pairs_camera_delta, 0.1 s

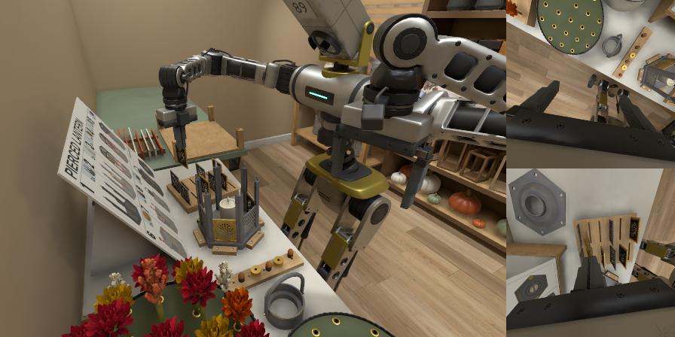R -230 -78 880, 0 88 48, 73 -33 60, 2. L 187 24 443, 0 88 48, -67 -35 66, 110. Base. Camera 546, 0 -88 -48

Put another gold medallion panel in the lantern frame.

R: position x=+20 y=-17 z=-40 rotation rx=-0.2 ry=-16.5 rz=-9.9 grip=-2 | L: position x=+0 y=+0 z=+0
